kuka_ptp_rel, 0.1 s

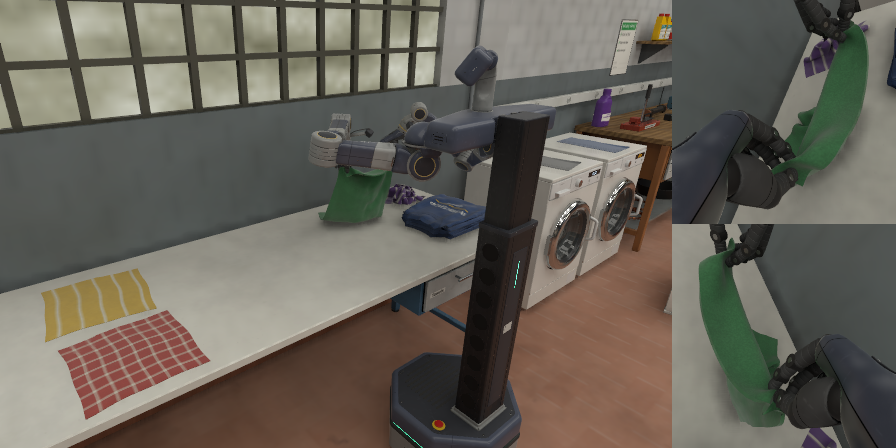R joints 28 67 -50 99 59 -93 10, 511 -73 1088, 0 0 -100, 77 64 0, 0, tips 15 48 122, 25 56 126, 3 55 126, -12 49 122, -27 51 110. L joints 53 99 -84 97 99 -57 1, 518 147 1088, 1 0 -100, -73 69 -1, 1, tips 18 -43 122, 23 -60 125, 3 -58 125, -13 -54 122, -28 -55 109. Torso joints 608. Base. Camera -828 1268 1611, 72 -57 -40, -62 -78 0

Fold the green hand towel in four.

R: PTP_REL {A1 -0.15, A2 1.10, A3 0.84, A4 -0.79, A5 1.18, A6 -0.59, A7 -0.78}
L: PTP_REL {A1 -0.24, A2 0.48, A3 1.21, A4 -0.11, A5 0.19, A6 -1.15, A7 0.73}
L: GRIP(0.0)
